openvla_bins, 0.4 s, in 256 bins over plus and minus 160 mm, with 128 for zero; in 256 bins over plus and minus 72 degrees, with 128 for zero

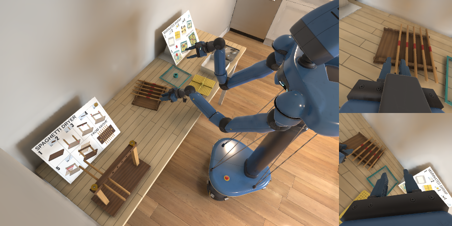R 127 -402 1435, -79 9 61, -20 -97 -12, 44. L -47 -111 1518, -81 15 57, 28 -76 59, 26. Base. Camera 1234, 4 -59 -81

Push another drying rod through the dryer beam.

128 128 128 128 128 128 119 130 128 137 129 128 128 69 128 128 128
